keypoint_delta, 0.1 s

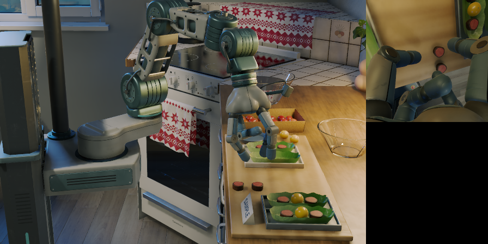R 169 481 1145, 15 95 -28, -85 -3 -53, 34, tips 0 -27 158, 58 0 157, 0 26 158, 23 0 98. Base. Camera 566, 0 33 94, 100 0 0

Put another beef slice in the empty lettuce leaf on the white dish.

R485501466514498511511502499t500500500i500500500m500501501r500500500 B500500500
